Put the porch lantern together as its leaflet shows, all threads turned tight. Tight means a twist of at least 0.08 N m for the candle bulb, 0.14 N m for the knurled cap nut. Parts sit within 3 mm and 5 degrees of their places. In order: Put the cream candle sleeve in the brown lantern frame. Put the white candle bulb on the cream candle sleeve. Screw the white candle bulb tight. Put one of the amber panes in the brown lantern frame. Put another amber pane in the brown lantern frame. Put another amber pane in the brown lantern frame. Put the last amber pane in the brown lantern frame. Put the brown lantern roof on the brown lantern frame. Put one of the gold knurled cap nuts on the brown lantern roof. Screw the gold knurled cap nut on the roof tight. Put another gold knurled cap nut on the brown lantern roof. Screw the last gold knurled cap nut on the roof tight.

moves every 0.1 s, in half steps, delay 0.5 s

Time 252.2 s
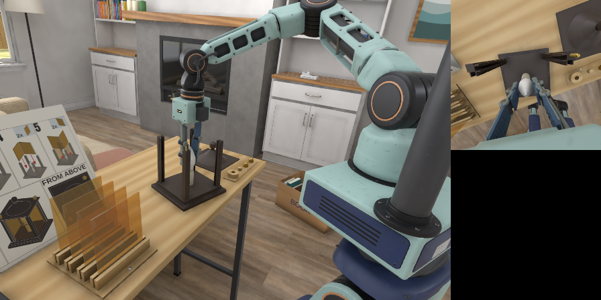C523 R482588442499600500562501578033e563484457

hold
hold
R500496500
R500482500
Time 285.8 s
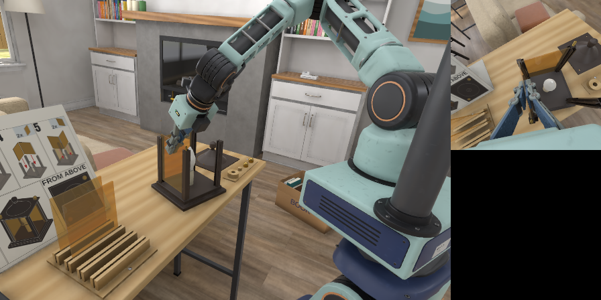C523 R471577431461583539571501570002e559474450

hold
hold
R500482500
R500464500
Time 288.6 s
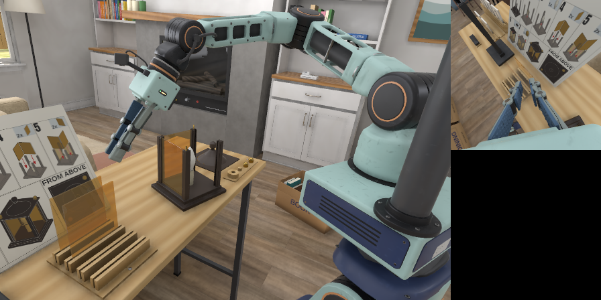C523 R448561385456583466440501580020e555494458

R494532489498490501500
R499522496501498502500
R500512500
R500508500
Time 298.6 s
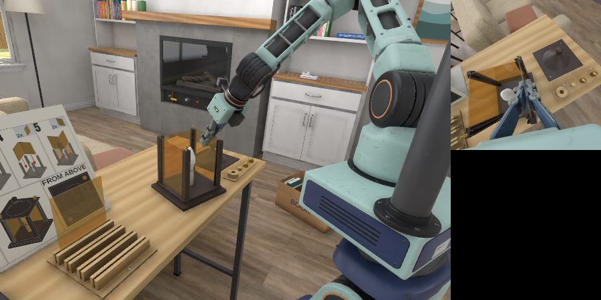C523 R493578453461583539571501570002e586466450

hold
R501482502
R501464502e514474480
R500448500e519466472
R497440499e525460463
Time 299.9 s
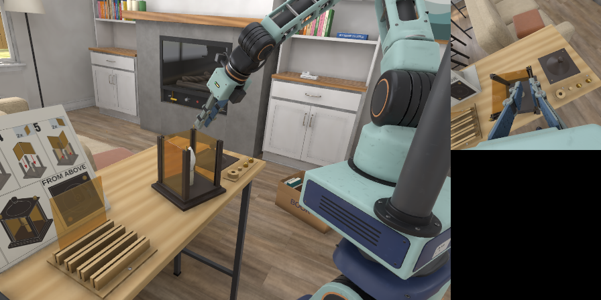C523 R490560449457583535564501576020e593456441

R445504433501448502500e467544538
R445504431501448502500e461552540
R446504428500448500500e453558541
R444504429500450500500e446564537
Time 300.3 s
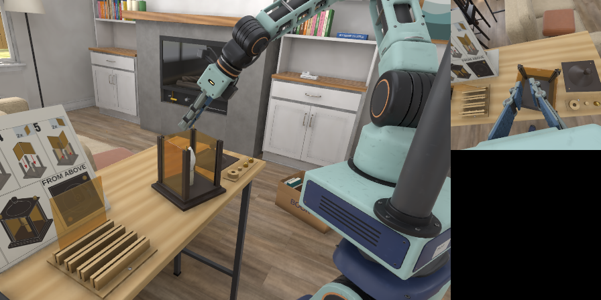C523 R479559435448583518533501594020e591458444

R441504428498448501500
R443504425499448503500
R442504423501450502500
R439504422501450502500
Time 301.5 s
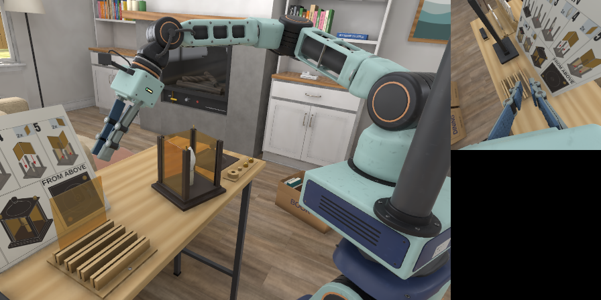C523 R440561385463583457425501567020e548499456

R500512500
R500508500
R501506502
hold
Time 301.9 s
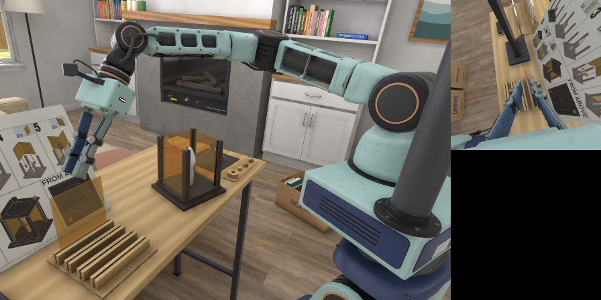C523 R433566375474582450412501548020e532509448

hold
hold
hold
R500518500
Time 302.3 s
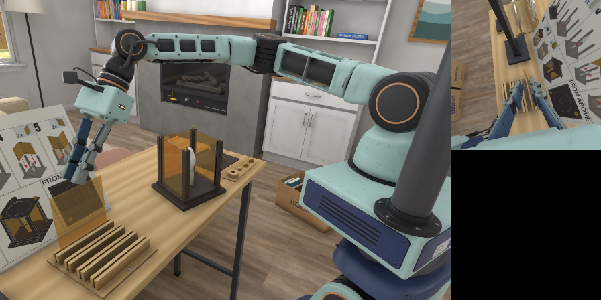C523 R432569375473582450412501548020e531510447

R500536500
R499548498
R502550499
R502544499
R500528500
R500516500
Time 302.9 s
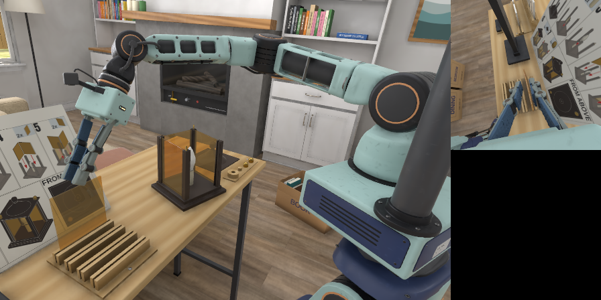C523 R433571375473582450412500548020e531511448

hold
hold
R499498503500500500480
hold
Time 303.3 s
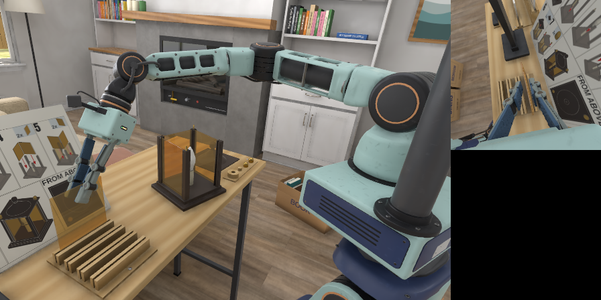C523 R433581375473582450412501548020e531516448

R500500500
hold
hold
hold
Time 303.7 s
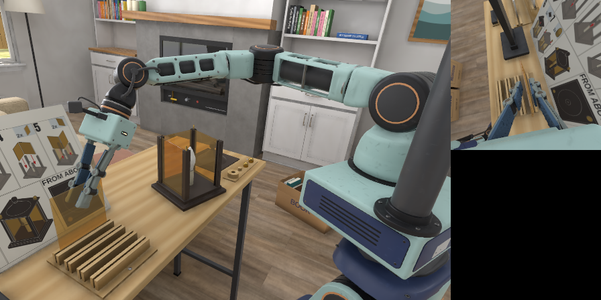C523 R433583375473582450412501548020e531517448

R500484500
R500466500
R501448502
R505438507
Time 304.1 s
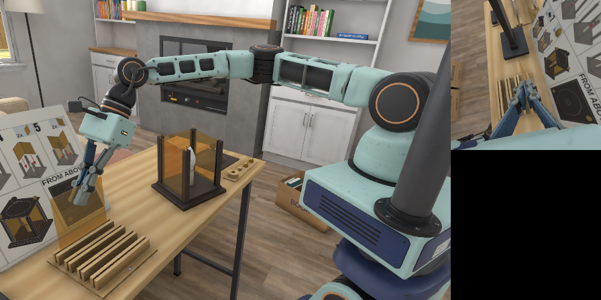C523 R433583375473582450412501548002e531517448

R520434518500504500500
R535434532500506500500
R546432543500506500500e552466532
R551434547501508497500e559466532
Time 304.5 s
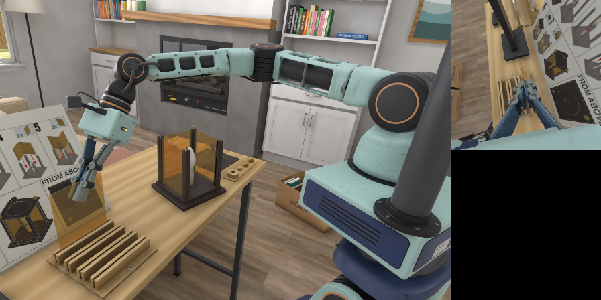C523 R433579375473582450412501548002e531515448

R552434549501508497500
R555432550501508497500
R555434550501508497500
R555436550501506497500
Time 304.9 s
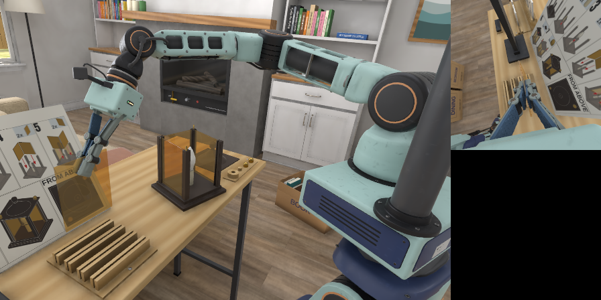C523 R437565379471582451414500550002e537507451

R556438554501508497500
R559442557501508497500
R562448558501508497500
R565454561501508497500
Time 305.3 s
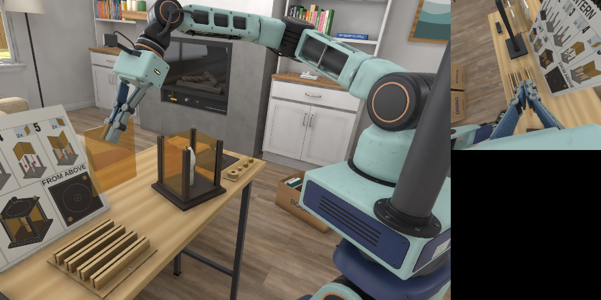C523 R448550390469583454417500556002e551498458

R566460563501508497500
R569464564501508497500e574498509
R569468566501508497500
R569476566500508496500
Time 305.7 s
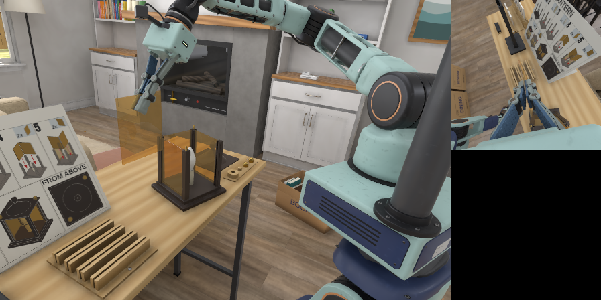C523 R461537402467584457421500561002e567491461

R563498560500508496500
R553524551501506497500
R533544532
R514552516500502500500
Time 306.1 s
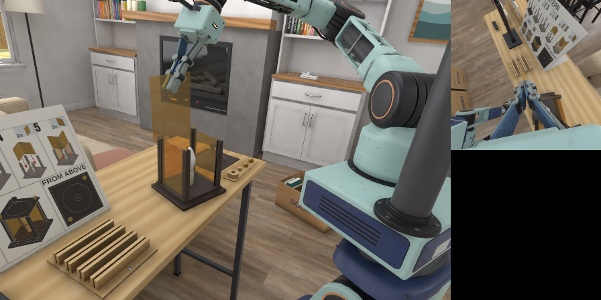C523 R476527415465585461425499566002e584488463

R503542503
R502526499
R500514500
R499508503
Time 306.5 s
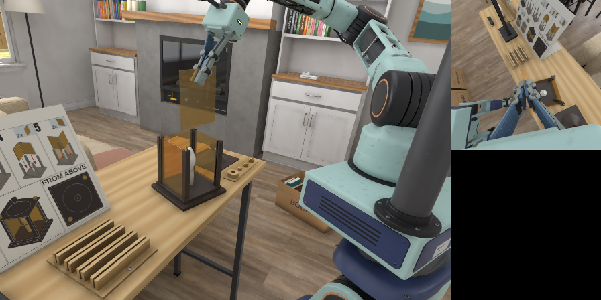C523 R489527428464586463429500571002e599490464

hold
R500500500
hold
hold
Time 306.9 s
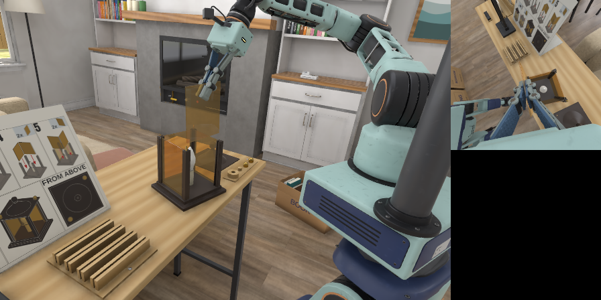C523 R491536430463586464430500571002e603495465

hold
R502502499499500498500
R504508499
R504510499499498498500
R502510499
R500510500
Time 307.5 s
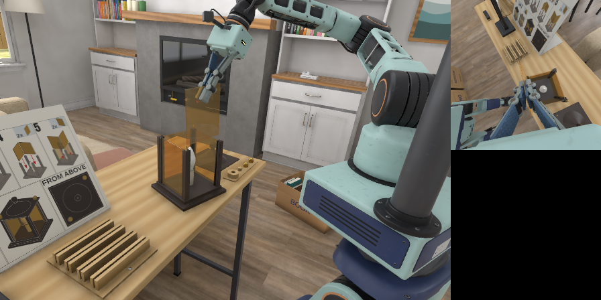C523 R491537430463586464430500571002e603495465

R500510500
R499508496
R495504493
R496502495498500501500
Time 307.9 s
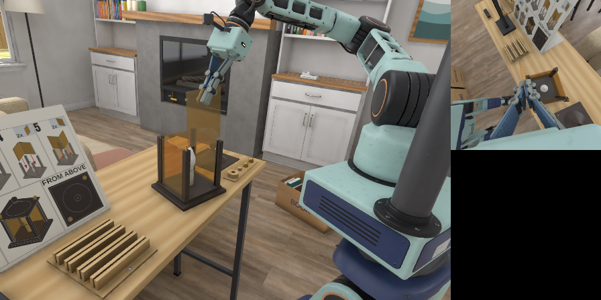C523 R492538430465586463429501571002e603495465

R500504500495500504500
R503508503492500507500
R504508505493500509500
R503506503493500509500
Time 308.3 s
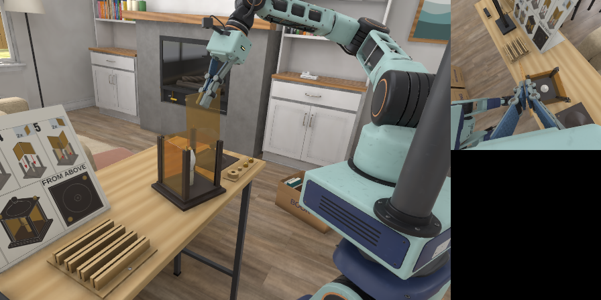C523 R492540429465586463429501571002e603496466

R503506503
R501508502
R501510502
hold
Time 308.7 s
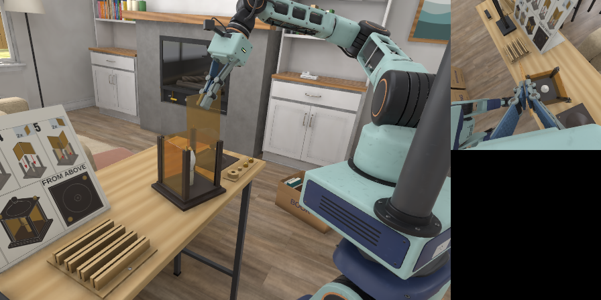C523 R492541430463585461429502571002e604498466

hold
hold
R501516497
R501532497e504524505
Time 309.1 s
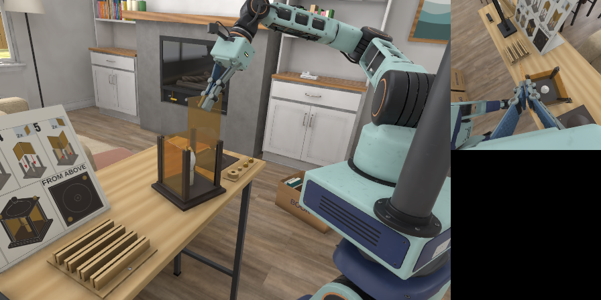C523 R493543431461583459429501571002e607502466

R501546497498500501500
R499554498
R499558498
R501560497
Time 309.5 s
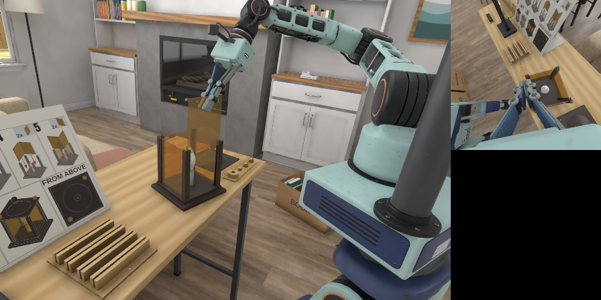C523 R493544431460582459429501571002e607502466

R501560497
R499560498
R501558497
R500552496
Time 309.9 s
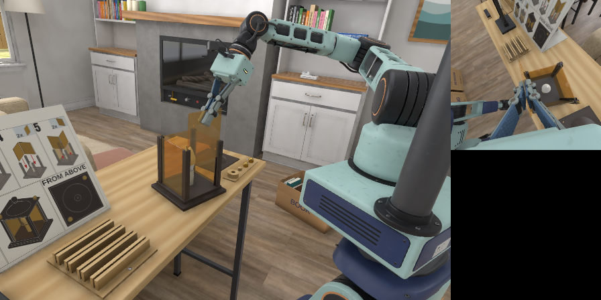C523 R493555431460582459429501571002e608508467

R500542496e501530502
R500530496
R501524497
R501520497498500501514
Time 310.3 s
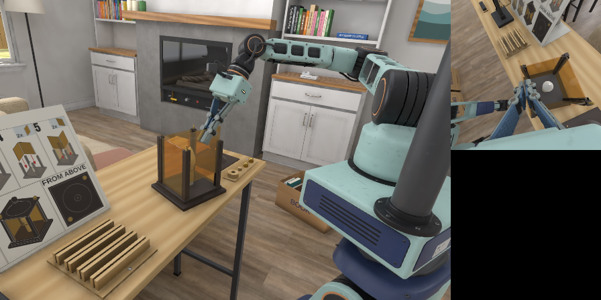C523 R493568431460582459429501571002e609514468

hold
R500502496
R500500500499500498500
hold
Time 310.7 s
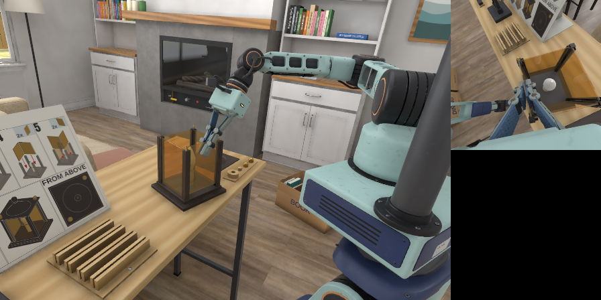C523 R493576431460582459430501571002e609519468

hold
hold
R500484500
R500466500
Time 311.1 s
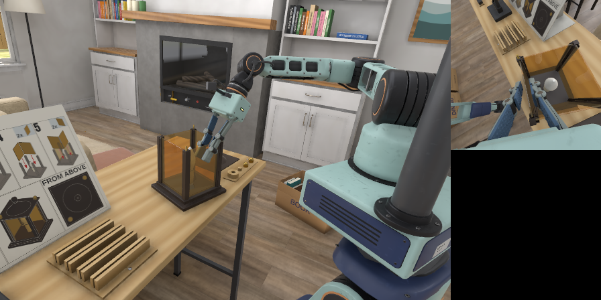C523 R493578430460582459430501571020e610520468

R501450502
R501440508500504500506
R503446531500516500500
R506456557500530500514
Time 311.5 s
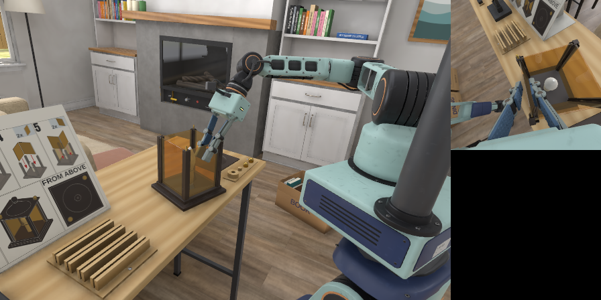C523 R493578431461582459430502571020e609520468

R508466580500540500500
R508472591501546502509e542474482
R511480594502548499500e542476482
R513486598502550499505e535466481
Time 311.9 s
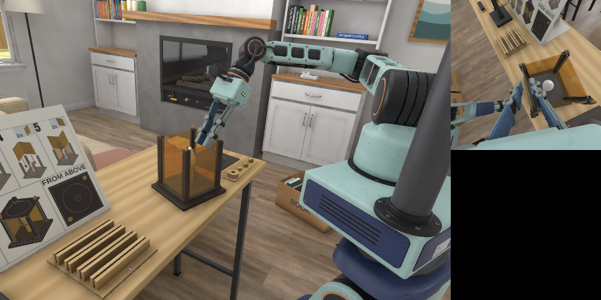C523 R494566432459582460432501573023e610514468

R511496600502550499500e528468483
R512508602502548499500e520474486
R511520600503544501500
R511530594503542501500
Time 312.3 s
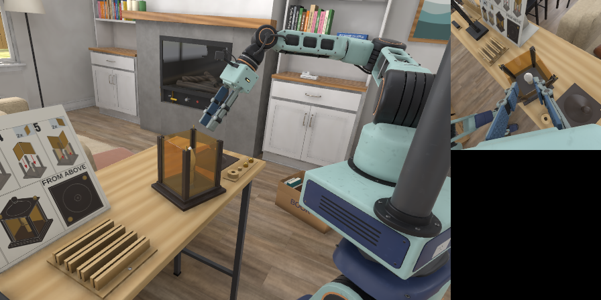C523 R495559450449582475458501591041e618507465

R512538589502540499500
R511544588502538499500
R510556573502532499500
R507566553502522499500e491520510
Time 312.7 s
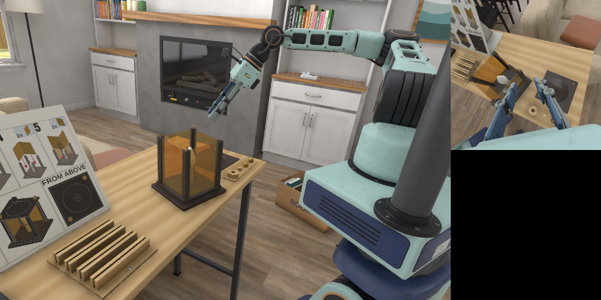C523 R498560472444583496494501600045e624501461

R503566531502514499500
R501560515502508499500
R500542504
R500528500
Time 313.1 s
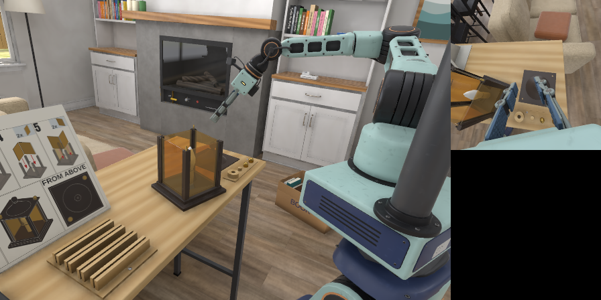C523 R501569492446583512523501597045e624499461

R502514499500500500500
R499508498
hold
R500502500
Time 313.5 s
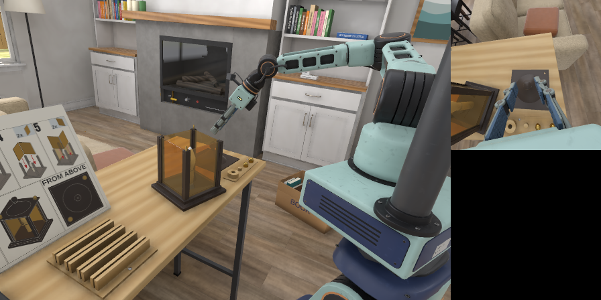C523 R501582498448583518532500595045e621503463

hold
hold
hold
R493516498
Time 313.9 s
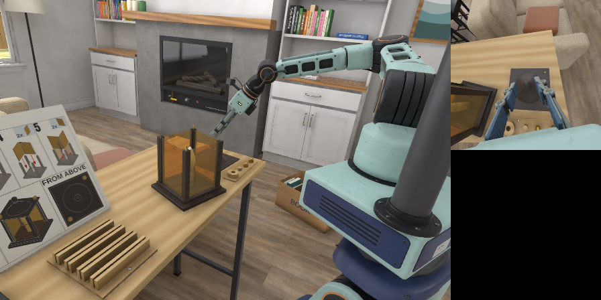C523 R501585498447583518532500595045e621505463

R486534497
R483548500
R486550503501500502500e486532509
R492542503e494534507
R496528500
R497514499
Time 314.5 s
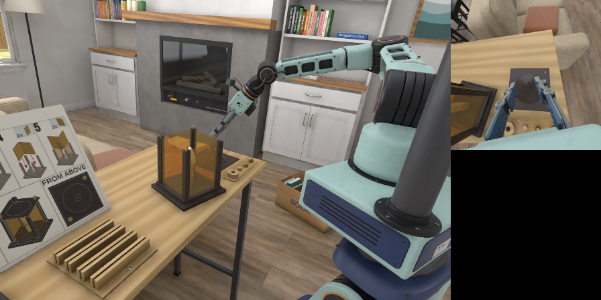C523 R501587498447583518532500595045e620506464

hold
R501500502
hold
hold
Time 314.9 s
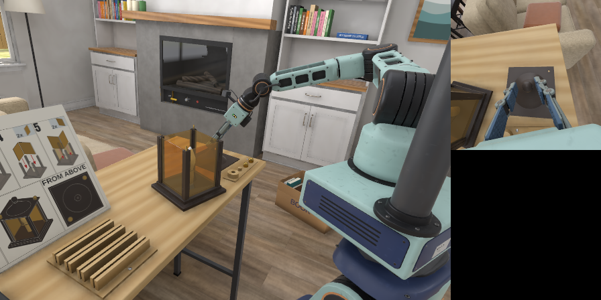C523 R498597499447583518532500595045e617512466

hold
R500500500500500500460
R500500500500500500460
R500500500500500500460
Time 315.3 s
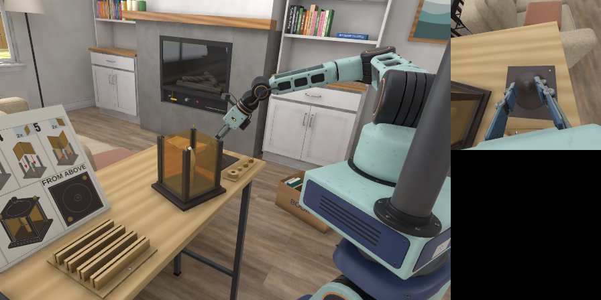C523 R498599499447583518532500595045e617513466

R500500500500500500466
hold
hold
hold
hold
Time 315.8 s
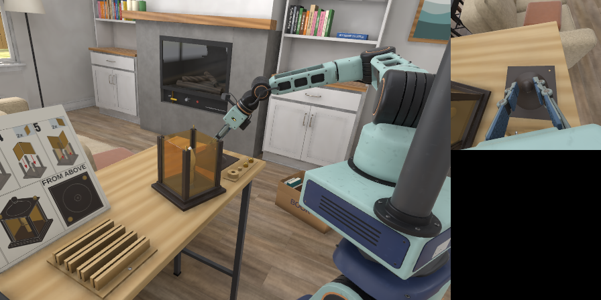C523 R498599499447583518532500595034e617513466

R500482500
R500464500
R497442497
R497428492500502500500
R494414485500504500500e505454490
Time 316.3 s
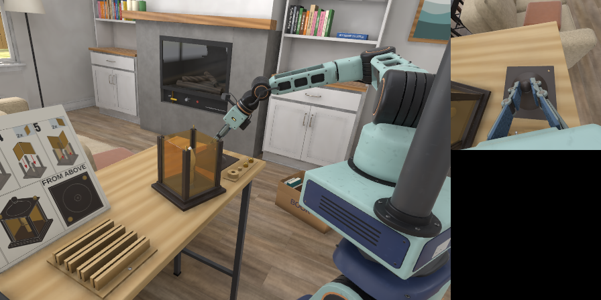C523 R498599499447583518532500595025e617513466

R492404479502506499500e501446487
R492400477502506499500e501442485
R492400477501506502500
R492400477501506502500
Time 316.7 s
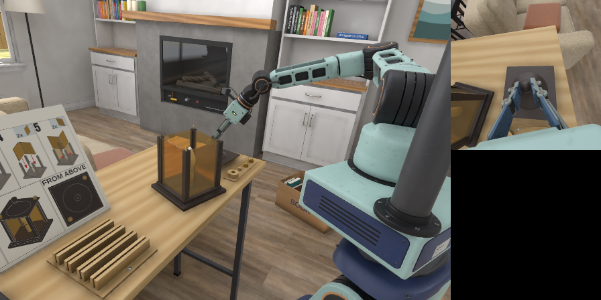C523 R498592498447583518532500595025e617509465

R491400476500506500500
R489400476500506500500e492450479
R488406474501506502500e492456479
R481432456501510502500e485450478
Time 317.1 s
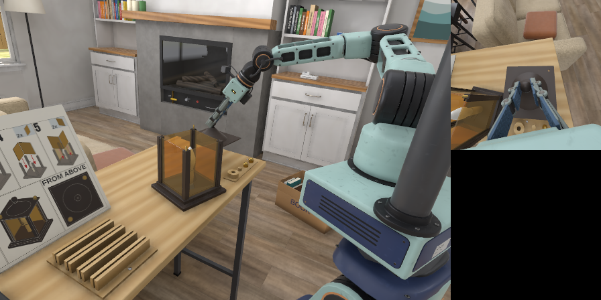C523 R496572494449583520536499593025e617497462

R475462437501514502500
R475494439502512499500
R483518453500508500500
R490524474500504500500
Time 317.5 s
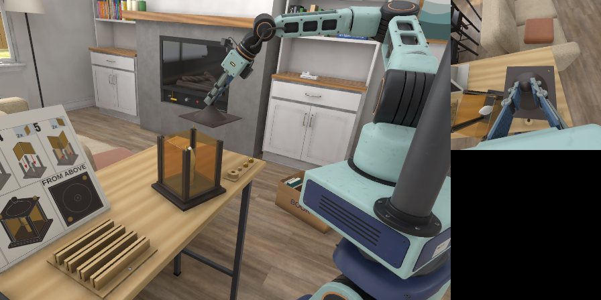C523 R494550489450583523540499592025e616484458

R498518490500502500500
R501512497
R500506500
hold
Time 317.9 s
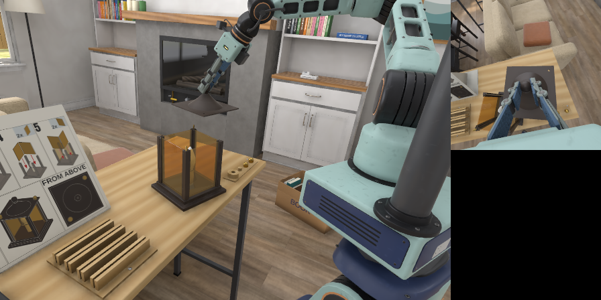C523 R490541477452583528548499588025e611473453

hold
R502498499
hold
hold
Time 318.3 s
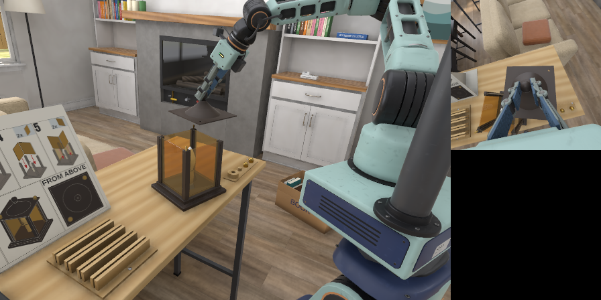C523 R488546474452583529550499586025e609472453

R498498482
R494498462
R489498436
R485498418e474478488
R483498408
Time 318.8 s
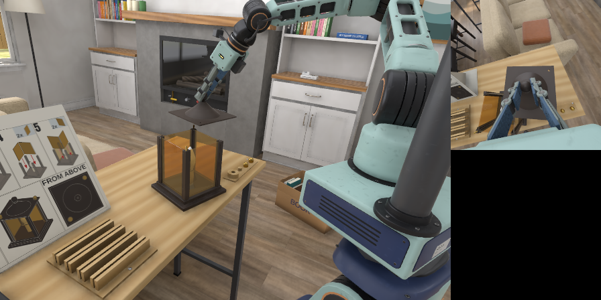C523 R488546474452583529550499586025e609472453

R485500407
R487502418
R489504436
R494510460
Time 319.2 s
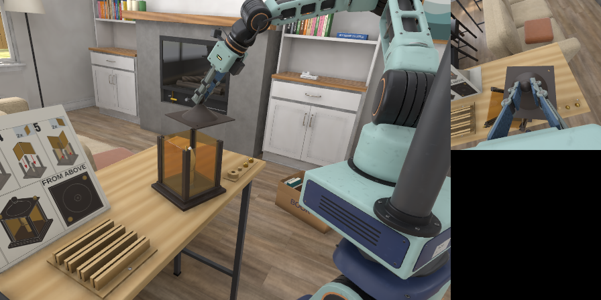C523 R487547463452583529550499586025e606469451

R498514482
R500512494
R502506499
R502502499
